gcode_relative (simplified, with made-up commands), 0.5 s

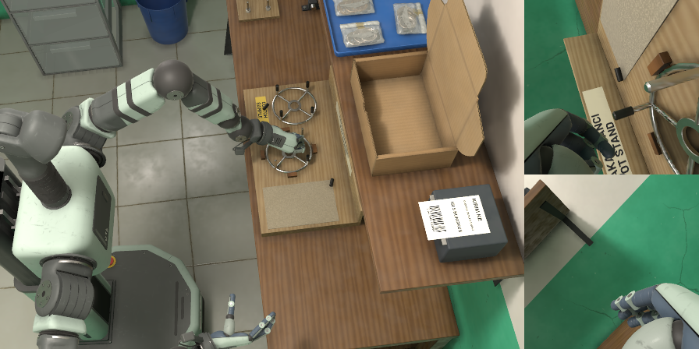R 475 -232 247, 45 89 10, 89 -44 -11, 81, tips 13 -10 103, 18 89 104, 3 90 105, -11 90 102. L 611 288 99, 49 57 -66, -76 65 -1, 10, tips 15 -23 91, 14 -56 92, 6 -36 62, -8 -34 55. Base. Camera 525 -617 1634, -1 46 -89, 100 -4 -3

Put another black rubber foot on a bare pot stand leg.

T1 G91 G1 X0.0 Y0.4 Z0.1
T2 G91 G1 X-43.1 Y86.3 Z-7.7 A-11.6 B11.0 C-11.5 S10.9
